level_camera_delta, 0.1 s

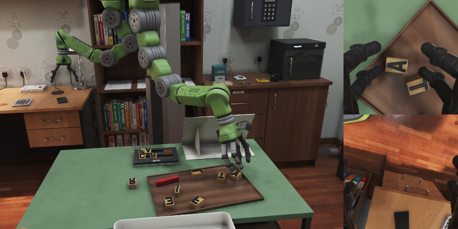R -665 412 1769, -4 99 -12, -91 -9 -40, 126, tips 18 -74 147, 18 74 147, -18 74 147, -18 -74 147. L 234 542 945, 30 91 -29, -57 -7 -82, 49, tips 18 33 147, 18 -33 147, -18 -33 147, -18 33 146. Base. Camera 619, -1 35 94, 100 2 0

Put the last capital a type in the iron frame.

R500500500 L503512499506511494499i500500500m500500500r500499500
